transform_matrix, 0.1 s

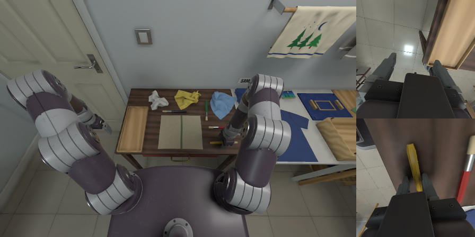R 355 -278 795, 0 0 -100, 100 2 0, 35. L 376 437 909, 0 0 -100, 0 -100 0, 94. Base. Head 0 57. Camera 12 1 1618, 54 0 -84, 0 -100 0
right matrix: -0.016 1.000 0.002 0.355 1.000 0.016 -0.002 -0.278 -0.002 0.002 -1.000 0.795; gripper: 0.035
left matrix: 1.000 0.000 -0.002 0.376 0.000 -1.000 -0.002 0.437 -0.002 0.002 -1.000 0.909; gripper: 0.094
base: 0.000 0.000 0.000
head: 0.002 1.001

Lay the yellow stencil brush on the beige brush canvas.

right matrix: -0.015 1.000 0.003 0.355 1.000 0.015 -0.002 -0.279 -0.002 0.003 -1.000 0.795; gripper: 0.031
left matrix: 1.000 0.000 -0.001 0.376 0.000 -1.000 -0.001 0.437 -0.001 0.001 -1.000 0.909
